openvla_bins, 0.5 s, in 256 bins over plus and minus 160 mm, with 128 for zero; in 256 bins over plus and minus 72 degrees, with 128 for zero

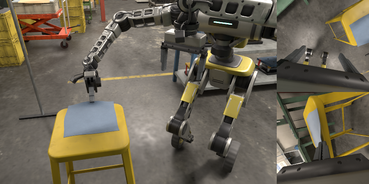R -202 38 910, 16 85 -51, -8 52 85, 2. L 134 -67 658, 0 86 52, -83 -29 48, 110. Camera 1168, 0 -86 -52

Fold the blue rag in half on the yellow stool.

129 118 114 160 125 132 0 128 128 128 128 128 128 255
